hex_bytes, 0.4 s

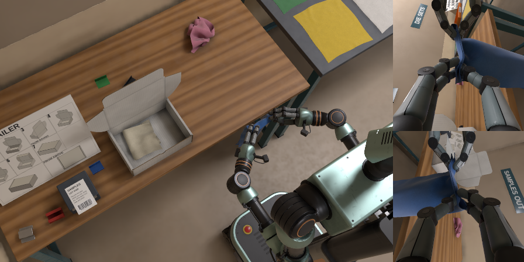R 384 1493 668, -99 14 8, -12 -97 20, 0, tips 0 -6 147, 12 6 147, -12 6 148. L 310 1501 617, 31 14 94, 12 98 -19, 0, tips 0 6 147, 12 -6 148, -12 -5 148. Base. Camera 2476, 6 93 37, 100 -6 0

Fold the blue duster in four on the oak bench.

65A73C9558C07828D3FFF80080080080080080080080080065D8D394873D76370AFFF800800800800800800800800800800800800
